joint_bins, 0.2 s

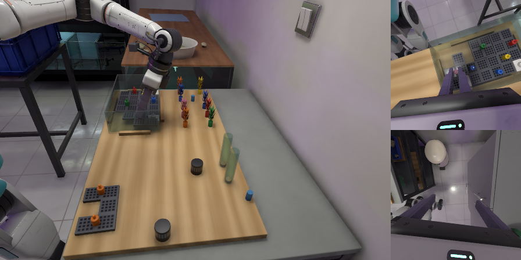R joints -32 126 30 88 121 -84 16, 460 -420 233, 0 0 -100, 0 -100 0, 128. L joints 102 74 -113 99 -79 98 26, 330 430 71, -38 -2 -92, -4 100 0, 14. Torso joints 352. Base. Camera 542 -206 486, -3 81 -59, 100 8 6

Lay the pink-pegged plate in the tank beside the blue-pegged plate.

128 128 128 128 128 128 128 255 124 126 127 125 128 123 130 1 128 128 128 128
